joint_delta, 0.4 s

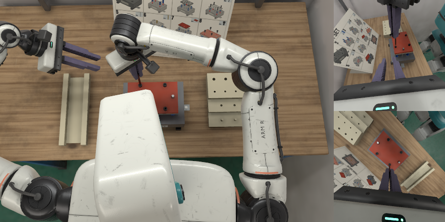R joints 105 -3 -90 76 -76 93 -139, 424 82 248, 0 0 -100, -61 79 0, 5. L joints 83 70 -77 100 -53 72 -61, 454 216 246, 5 -71 -71, -100 -7 0, 24. Torso joints 382. Base. Camera 91 -22 1104, 25 1 -97, 5 -100 1

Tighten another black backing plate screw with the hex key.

R495502497505496495497495
